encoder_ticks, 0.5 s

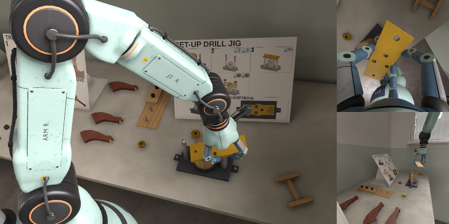R joints 49 15 125 13 28 102, 255 -315 183, 7 -9 -99, -94 -33 -4, 54, tips 0 -51 146, 22 15 144, -23 15 145. Torso joints 268. Base. Camera -183 -424 904, 57 33 -75, 31 -93 -17
2608,2224,3471,2191,2365,3203,54,0,-51,146,22,15,144,-23,15,145,268,0,0,2048

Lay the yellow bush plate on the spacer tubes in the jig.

2570,2245,3513,2189,2374,3447,39,0,-28,143,23,1,142,-24,1,143,268,0,0,2048
